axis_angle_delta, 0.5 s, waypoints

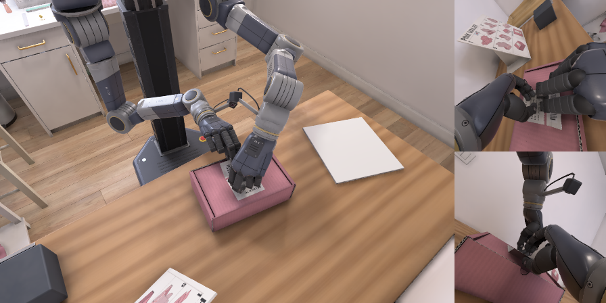R 575 14 98, 85 -3 -53, 53 -2 85, 18, tips 15 30 124, 24 62 126, 6 62 126, -10 40 66, -22 39 59. L 636 9 86, 4 0 -100, -46 89 -2, 12, tips 16 -37 122, 23 -65 125, 6 -62 123, -10 -40 63, -21 -39 57. Base. Camera 930 -203 639, -55 31 -77, 46 89 2

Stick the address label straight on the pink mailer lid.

right position: -1.5 0.1 0.3; rotation: 0.09 1.00 -0.03 6.8; gripper: 1.7; thumb: 0.0 0.1 0.0; index: 0.0 -0.1 0.0; middle: 0.0 0.0 0.0; ring: 0.0 0.0 0.0; little: 0.0 0.0 -0.1
left position: -0.1 0.3 -0.8; rotation: 0.85 0.52 -0.06 0.8; gripper: 2.8; thumb: -0.1 1.2 0.3; index: 0.1 -0.4 0.1; middle: 0.0 -0.6 0.2; ring: 0.0 0.0 0.2; little: 0.0 0.0 0.2
base: 0.0 0.0 0.0
